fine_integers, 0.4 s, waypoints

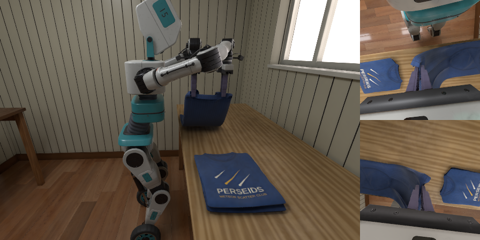R 468 -135 294, 1 1 -100, -7 -100 -1, 8. L 299 -123 295, 0 0 -100, 6 100 0, 7. Base. Camera 107 -1091 507, 11 93 -35, 99 -12 0
46828,-13516,29366,-31294,1048,-156,806,29854,-12287,29500,952,31379,76,699,0,0,0

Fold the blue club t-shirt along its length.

46822,-13449,31368,-31384,1051,-163,743,29852,-12279,31414,955,31391,60,670,4,1,3
